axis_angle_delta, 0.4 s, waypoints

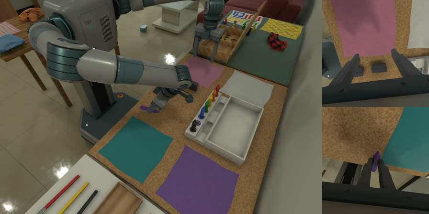R 561 -159 86, -47 -6 -88, 12 -99 1, 18. L 616 261 149, 0 0 -100, 100 1 0, 89. Base. Camera 891 -577 711, -36 55 -76, 83 55 0

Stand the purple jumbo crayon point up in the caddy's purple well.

right position: 4.6 1.8 4.7; rotation: 0.10 -1.00 -0.02 22.6; gripper: 1.0
left position: 0.0 0.0 0.0; rotation: 1.00 -0.01 0.03 0.1
base: 0.0 0.0 0.0
